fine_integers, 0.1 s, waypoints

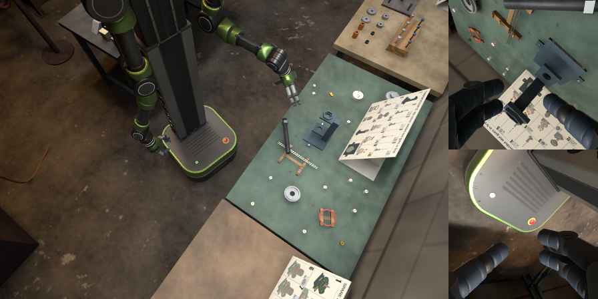R 102 -255 639, -4 54 -84, -72 57 40, 30, tips 0 -24 145, 12 23 146, -12 23 146. L 467 326 956, 77 -7 -63, -41 70 -58, 40, tips 0 29 145, 12 -28 147, -12 -28 147. Base. Camera 824 -387 2042, -32 24 -92, 63 77 -2
10179,-25534,63950,-11377,26162,7886,2980,0,-2396,14536,1152,2295,14608,-1152,2293,14607,46732,32570,95597,-8530,21350,-4961,3972,0,2909,14543,1151,-2765,14663,-1151,-2782,14667,0,0,0

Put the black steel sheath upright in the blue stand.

10178,-25498,63964,-11376,26170,7887,3006,0,-2420,14542,1152,2325,14616,-1151,2325,14616,46089,31595,91437,-3116,24444,-1755,4003,0,2875,14532,1151,-2772,14657,-1151,-2791,14661,-6,15,0
